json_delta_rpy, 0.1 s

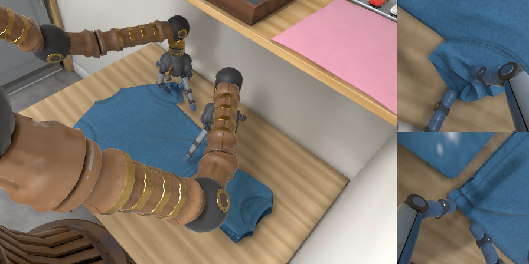R 692 -137 843, 0 0 -100, 0 100 0, 40, tips 0 -29 179, 146 0 158, 0 30 179, -144 0 159. L 765 176 819, -2 0 -100, -98 19 2, 39, tips 0 30 179, 146 0 158, 0 -29 179, -146 0 158. Base. Camera 118 -548 1756, 47 41 -78, 73 -68 8

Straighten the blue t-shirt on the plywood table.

{}
